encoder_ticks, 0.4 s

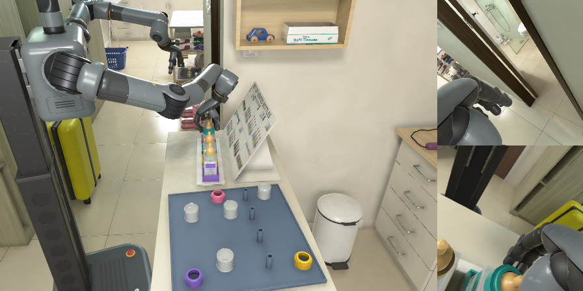R joints 64 19 -58 65 92 -94 -97, 552 8 976, 12 -7 -99, -87 48 -14, 48, tips 17 14 124, 26 79 125, 6 79 125, -13 40 66. L joints 57 102 -61 109 -116 71 -98, 518 424 1118, 0 0 -100, -64 -77 0, 96, tips 17 13 122, 29 -106 123, 6 -107 125, -18 -107 121. Torso joints 783. Camera 168 -1184 1627, 29 81 -51, 94 -34 0
2776,2261,1390,2788,3092,974,943,48,17,14,124,26,79,125,6,79,125,-13,40,66,2693,3207,1349,3294,731,2856,934,96,17,13,122,29,-106,123,6,-107,125,-18,-107,121,783

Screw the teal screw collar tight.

2775,2260,1390,2789,3091,975,944,31,17,18,124,26,75,125,6,75,125,-13,41,66,2693,3207,1349,3293,731,2856,934,96,17,13,122,29,-106,123,6,-107,125,-18,-107,121,783
